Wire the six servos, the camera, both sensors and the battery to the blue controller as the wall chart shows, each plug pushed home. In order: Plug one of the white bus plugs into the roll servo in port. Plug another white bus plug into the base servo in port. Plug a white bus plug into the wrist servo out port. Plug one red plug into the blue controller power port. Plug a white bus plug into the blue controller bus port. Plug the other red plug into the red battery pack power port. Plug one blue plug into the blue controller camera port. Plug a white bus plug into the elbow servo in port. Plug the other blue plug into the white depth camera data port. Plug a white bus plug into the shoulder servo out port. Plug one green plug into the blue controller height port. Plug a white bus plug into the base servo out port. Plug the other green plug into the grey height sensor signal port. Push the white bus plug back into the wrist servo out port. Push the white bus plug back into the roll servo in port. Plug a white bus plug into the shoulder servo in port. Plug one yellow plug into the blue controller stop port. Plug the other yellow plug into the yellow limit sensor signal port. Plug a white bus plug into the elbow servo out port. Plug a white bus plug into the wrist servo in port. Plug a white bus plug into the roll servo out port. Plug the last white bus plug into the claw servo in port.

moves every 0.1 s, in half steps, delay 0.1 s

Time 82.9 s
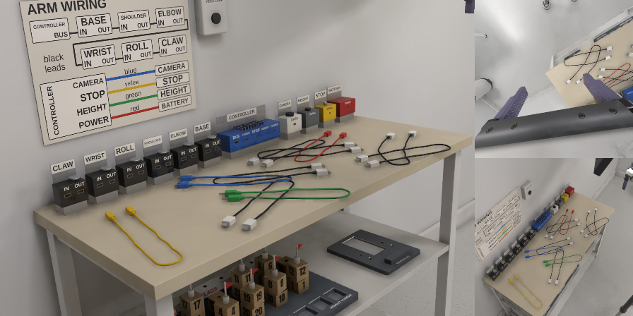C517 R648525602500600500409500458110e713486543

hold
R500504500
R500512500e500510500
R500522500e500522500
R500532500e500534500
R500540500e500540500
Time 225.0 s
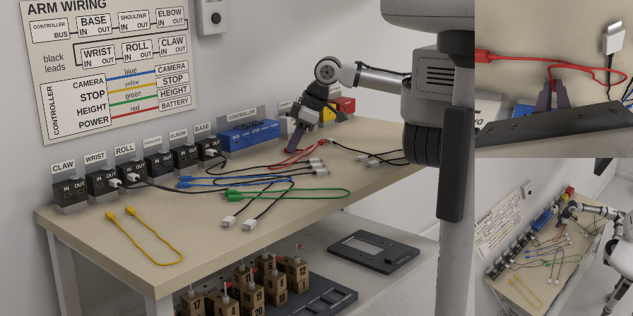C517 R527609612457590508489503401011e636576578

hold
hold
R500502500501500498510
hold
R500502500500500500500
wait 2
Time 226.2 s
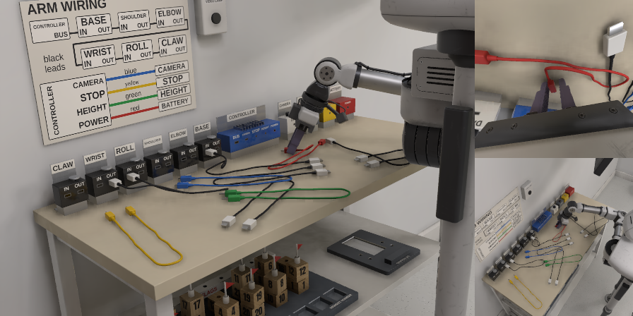C517 R527609611457590508489504401021e636576578

R501462504499508494500
R500452508495524487500
R497458523490542478500e456424523
R496474542485552473500e439422527
R498494550486548477500
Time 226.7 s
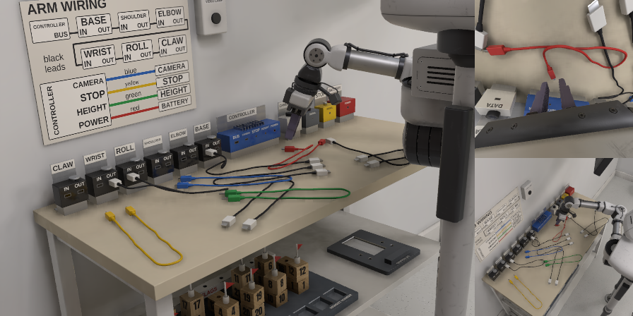C517 R527599615471595511467501406021e630565581

R498512544492532485500
R498516527496516493500
hold
R500502502
hold
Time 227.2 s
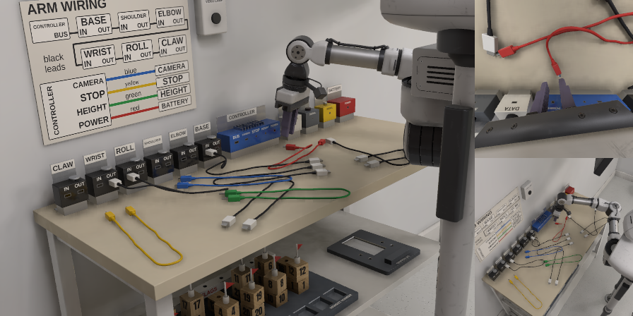C517 R526601623483598510448500415021e620558585

hold
hold
hold
hold
hold
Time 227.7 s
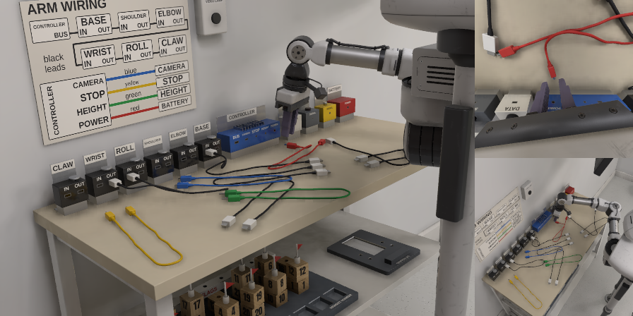C517 R526601623483598511448500415021e620558585

hold
hold
hold
hold
hold
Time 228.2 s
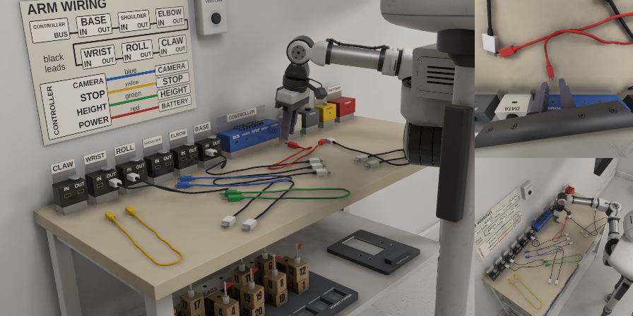C517 R526601623483598511448500414021e620558585

hold
hold
hold
R512518497503506505503
R523538494507512511500
